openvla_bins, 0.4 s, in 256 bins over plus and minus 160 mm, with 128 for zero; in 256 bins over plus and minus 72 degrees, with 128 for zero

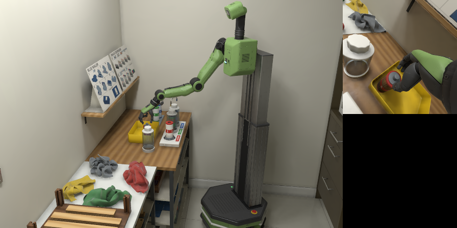R -180 57 2539, 0 93 37, -98 8 -19, 45, tips 15 16 125, 23 78 126, 7 75 125, -10 41 65. Base. Camera 1141, -1 -93 -37

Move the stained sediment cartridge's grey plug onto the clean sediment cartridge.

128 134 131 128 128 128 45 128 138 128 128 117 128 128 122 128 128 128 128 128 128 128
